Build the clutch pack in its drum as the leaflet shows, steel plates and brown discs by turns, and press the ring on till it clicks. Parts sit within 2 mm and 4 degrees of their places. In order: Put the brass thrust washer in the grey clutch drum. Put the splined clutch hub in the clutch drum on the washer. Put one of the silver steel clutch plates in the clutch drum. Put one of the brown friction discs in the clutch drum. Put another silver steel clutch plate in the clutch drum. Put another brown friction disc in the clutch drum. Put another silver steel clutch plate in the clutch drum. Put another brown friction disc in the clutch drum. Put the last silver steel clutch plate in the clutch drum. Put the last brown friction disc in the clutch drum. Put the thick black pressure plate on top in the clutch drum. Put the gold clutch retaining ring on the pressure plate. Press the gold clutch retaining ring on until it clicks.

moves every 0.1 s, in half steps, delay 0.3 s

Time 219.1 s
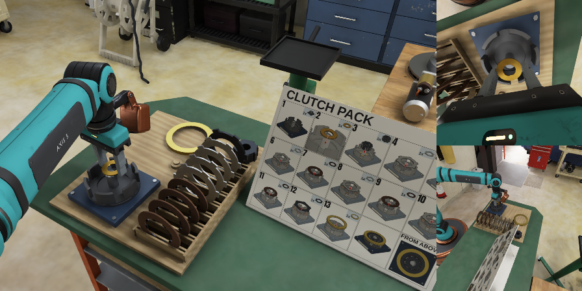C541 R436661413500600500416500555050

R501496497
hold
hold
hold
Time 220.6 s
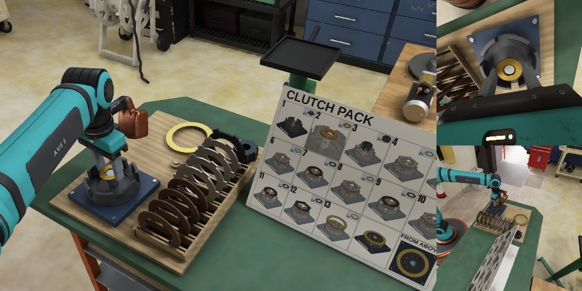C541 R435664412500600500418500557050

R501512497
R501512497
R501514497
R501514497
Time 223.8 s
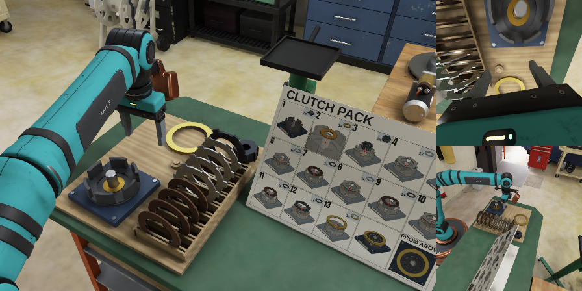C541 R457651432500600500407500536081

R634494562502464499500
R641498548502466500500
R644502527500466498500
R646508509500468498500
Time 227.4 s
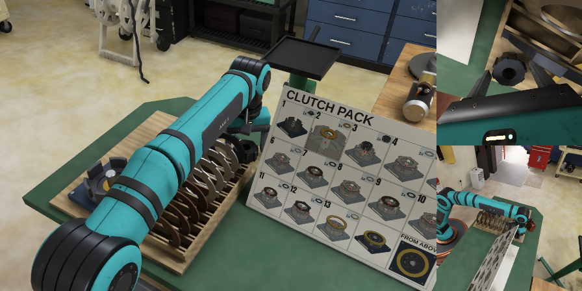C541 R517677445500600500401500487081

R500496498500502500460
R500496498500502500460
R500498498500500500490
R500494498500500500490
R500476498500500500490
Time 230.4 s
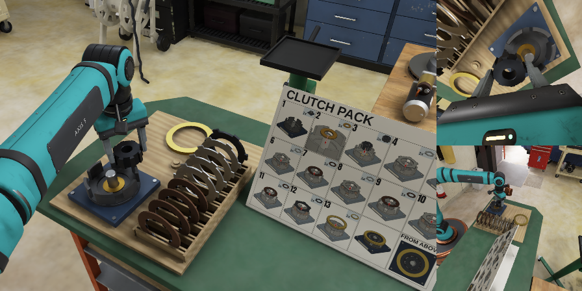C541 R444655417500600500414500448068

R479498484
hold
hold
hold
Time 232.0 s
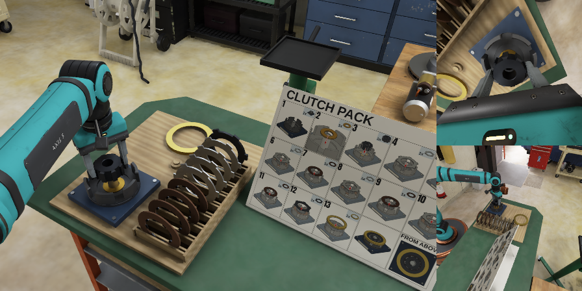C541 R435660412500600500418500443068

R499508497
R499508497
R499508497
R499510497
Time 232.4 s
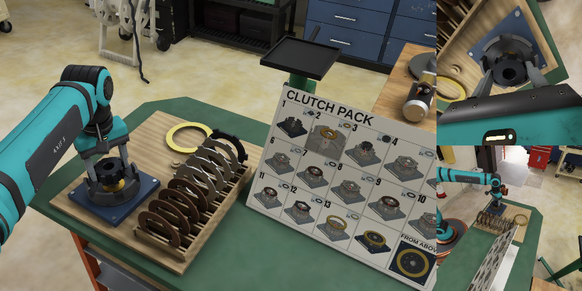C541 R435662412500600500418500443068

R499510497
R499510497
R499508497
R499508497
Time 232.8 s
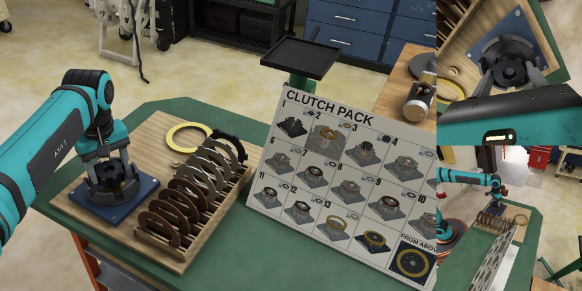C541 R435665412500600500418500443068

R499510497
R499510497
R499508497
hold
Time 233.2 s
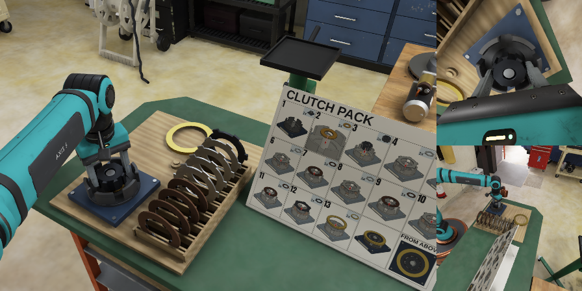C541 R435667412500600500418500443068

hold
hold
hold
R499498497500500500510
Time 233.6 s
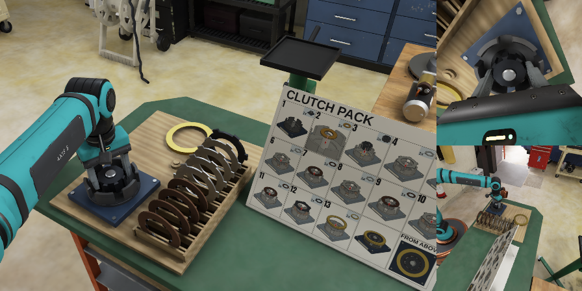C541 R435669412500600500418500443068

R499498497500500500508
hold
hold
R501488498
R501464498
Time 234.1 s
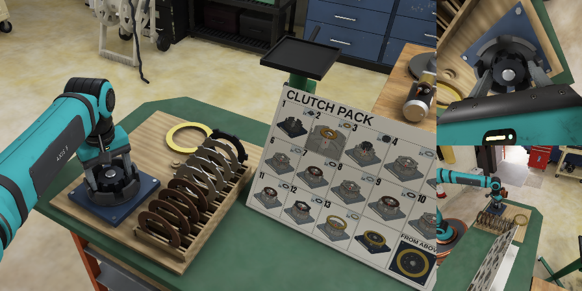C541 R435669412500600500418500443076

R509432497498498499500
R525404495495492494500
R549398495489486488460
R577416495481476479460
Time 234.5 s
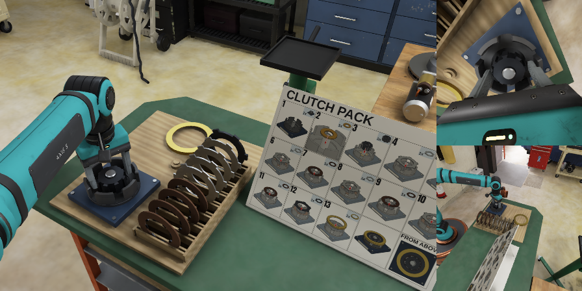C541 R435667412500600500418500443076

R596442494475470474460
R609460493473466470464
R613466492472466469500
R615468492471466467500
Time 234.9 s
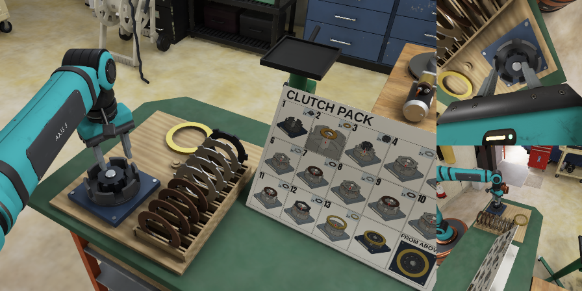C541 R442653411507600494422502437041

R614470492470466468500
R607474492471468469500
R597484491475470473500
R583500488481476479500
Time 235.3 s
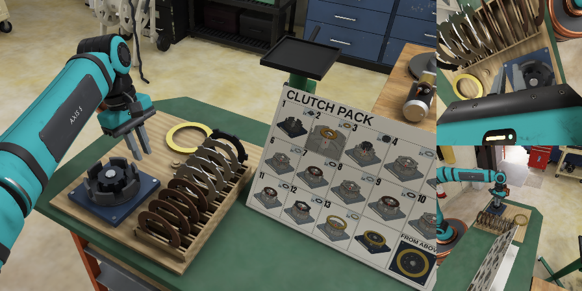C541 R459648411524596483435503424016

R568516487487482484500
R547526487
R527524491
R512514493
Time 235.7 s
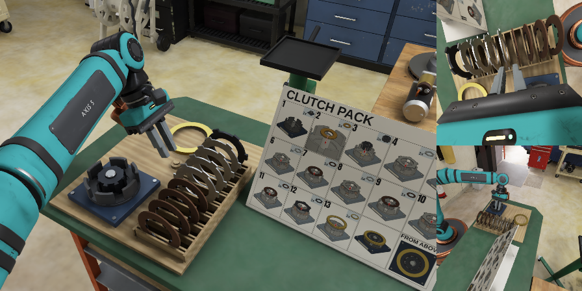C541 R473646410539589476448500415016

R505506496499500498500
hold
hold
hold
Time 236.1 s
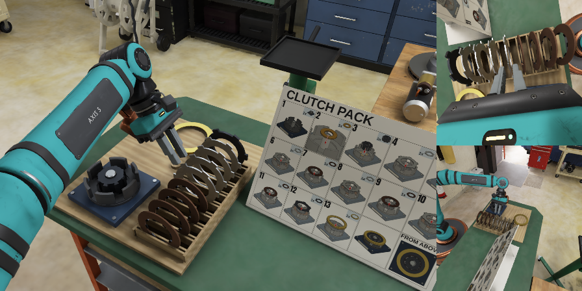C541 R478650409543587475451500413016

hold
R508512493
R515526488
R520534486
R518530486
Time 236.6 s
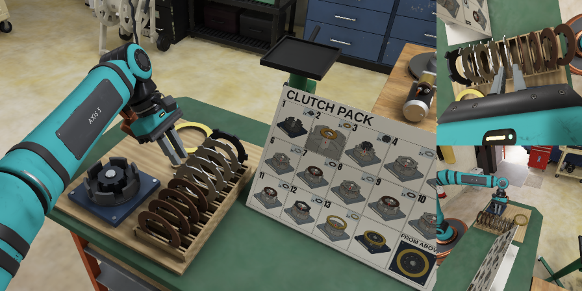C541 R478650409543587475450500413016

R512518491
R506508493
hold
hold
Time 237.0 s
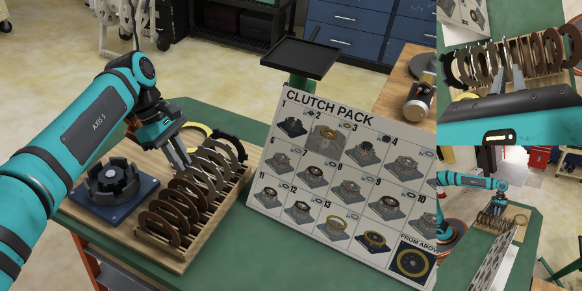C541 R480655407543587475450500413016

R501498497502500499484
hold
hold
R501496497500500500500
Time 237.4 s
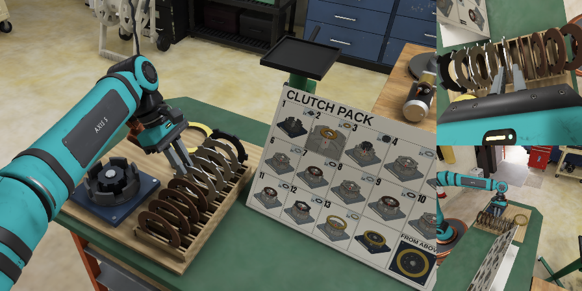C541 R481656407543587475450500413016

R501492497
R499474498
R496450500
R474428510
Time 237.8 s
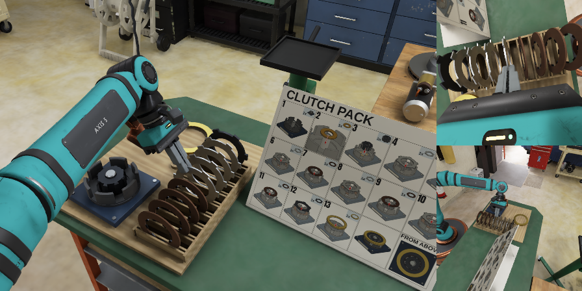C541 R481656407543587475450500413002

R449418524
R422420542
R402428552502500499500
R392440549509498496500
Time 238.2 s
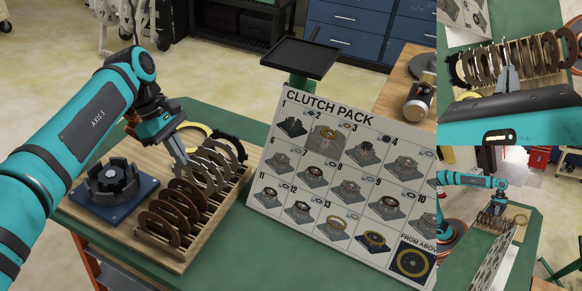C541 R480649408543587475450500413002

R394450537521496494500
R409466514533492491500
R426482497541490490500
R442496481547488489500
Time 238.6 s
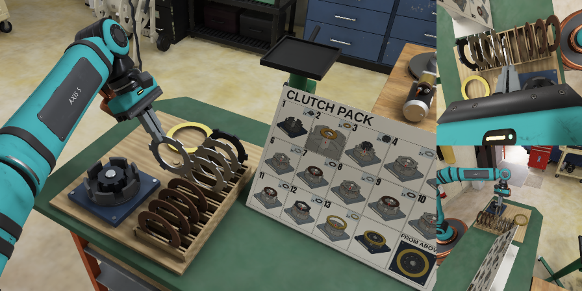C541 R465639416544587477451502413002

R453504477549488488500
R459508474551488488500
R461510473551488489500
R462512472551488488500
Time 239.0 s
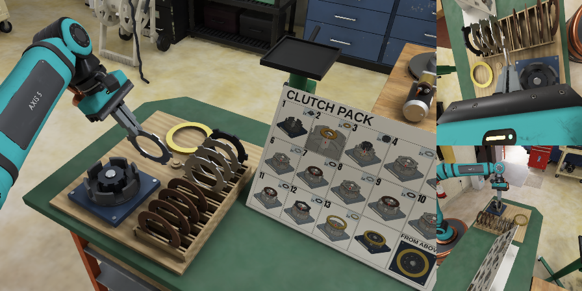C541 R453636416550587497456523413002

R464514472551488488500
R465516473550488487500
R465516473551488488500
R466518474550488486500
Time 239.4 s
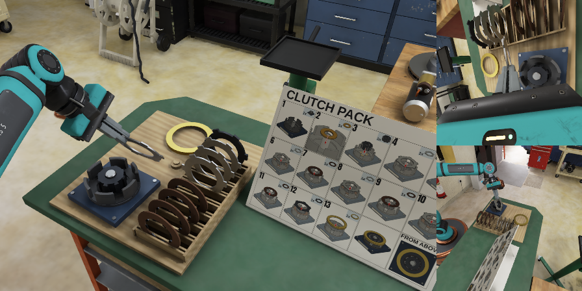C541 R447638413555581523463548420002

R466518474550488487500
R467520475551486488500
R466522475550486487500
R465522476551486488500
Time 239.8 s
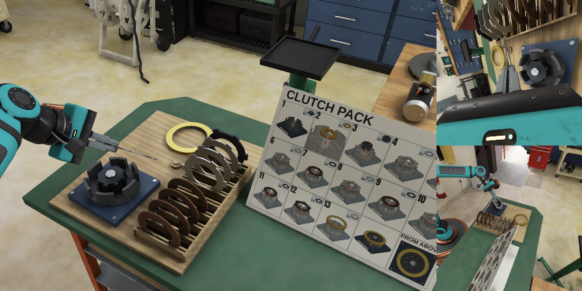C541 R442641409558568546471569434002

R466524477551488487500
R465526480549488488500
R466528481549488488500
R466534482546488488500
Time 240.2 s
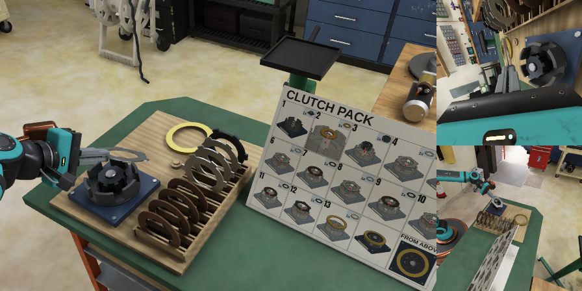C541 R437644406558549565480586453002

R468540484542488489500
R474548488532490491500
R481554493523494494500
R488548495
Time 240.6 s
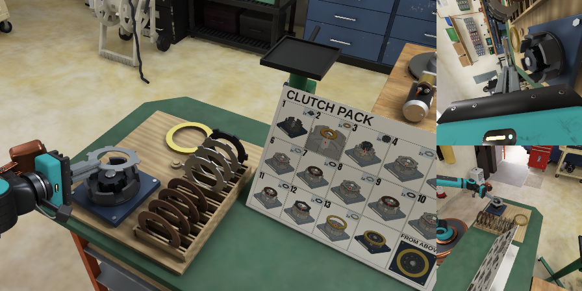C541 R432649404557527578488596476002

R495538497
R498522497
hold
R501500497502500499500
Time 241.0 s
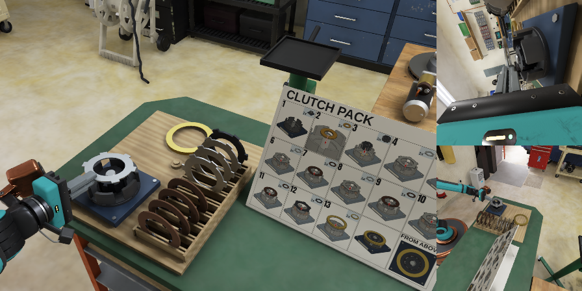C541 R429657403554515583492599487002

R501498497
hold
hold
hold
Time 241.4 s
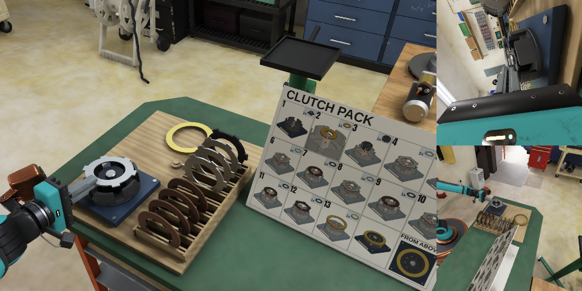C541 R429659403554514583492599488002

hold
R501500497
R501504497502498499500
R499508496
R499510496
R501512497
R501512497
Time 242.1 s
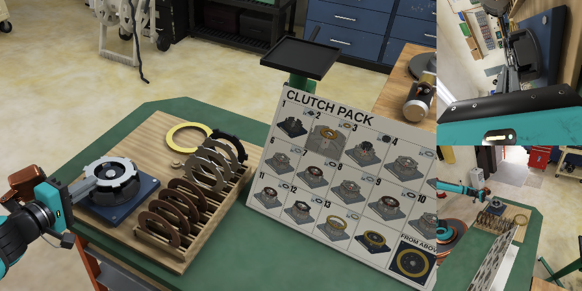C541 R429660403554514583492599488002

R499512498
R499512498
R499512498
R499514498
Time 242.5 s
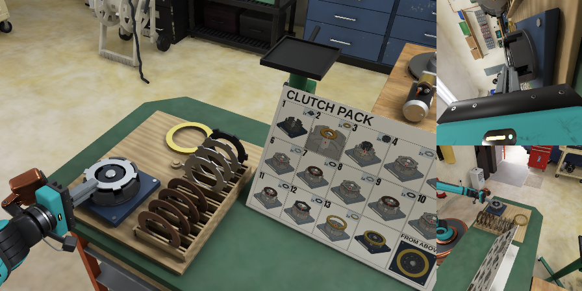C541 R429662402554514583493599488002

R501514497
R501514497
R501514497
R501510497
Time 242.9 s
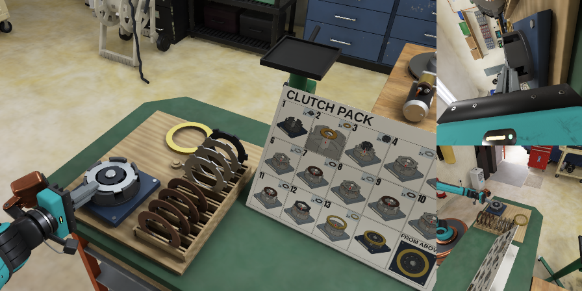C541 R429664402554514583493599488002

hold
hold
hold
R501498497501500502510
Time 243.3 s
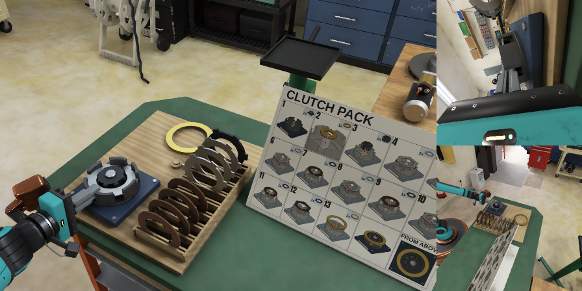C541 R429667402554514583493599488002

R501498497501500502506
hold
R501498497500500500500
R499496494
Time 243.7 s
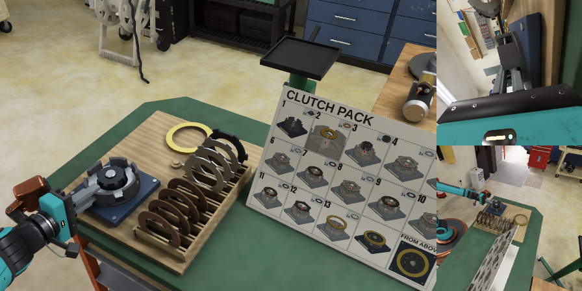C541 R429667402554514583492599488013

R488494479
R478488464
R471476454495500503500
R474460455487502506508
R490440469476502511500
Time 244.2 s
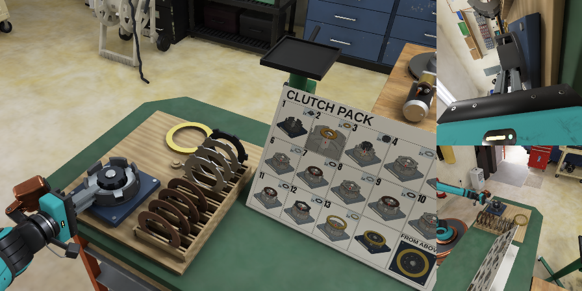C541 R429667402554514583492599488007

R505428485467504515500
R525428496459504520500
R539438499455504523500
R554454501454502522500
